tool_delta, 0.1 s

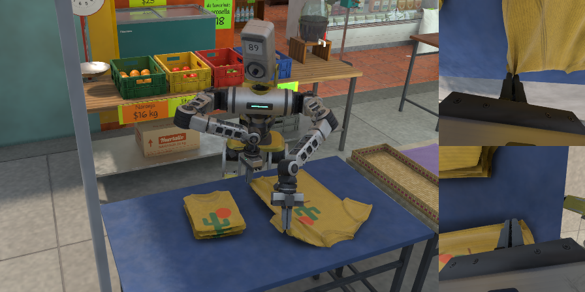R 145 1027 1569, -5 100 -4, -44 2 90, 3. L 260 1003 1234, -2 87 -49, 100 4 5, 3. Base. Camera 1091, 1 48 88, 100 -2 0

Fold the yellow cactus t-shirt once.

R499500485500504499497 L493510478502498497499 B500500500
